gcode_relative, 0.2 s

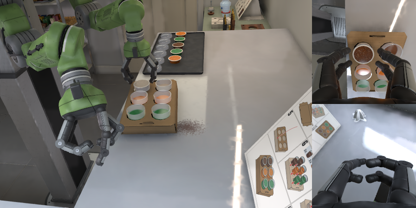R 411 -529 180, 35 -61 -71, -87 -50 0, 0, tips 0 0 147, 18 11 108, -18 11 108, -18 -11 108. L 376 -41 89, 0 0 -100, 100 9 0, 63, tips 19 39 147, 18 -40 146, -18 -39 146, -18 39 147. Base. Camera 618 -856 545, -20 80 -56, 98 17 -9

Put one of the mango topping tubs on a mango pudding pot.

T2 G91 G1 X3.6 Y15.0 Z8.2 A0.0 B0.0 C0.0 S65.6
T2 M100 (thumb) 0.0 1.4 0.0
T2 M100 (middle) 0.0 -0.9 0.0
T2 M100 (ring) 0.0 1.6 0.0
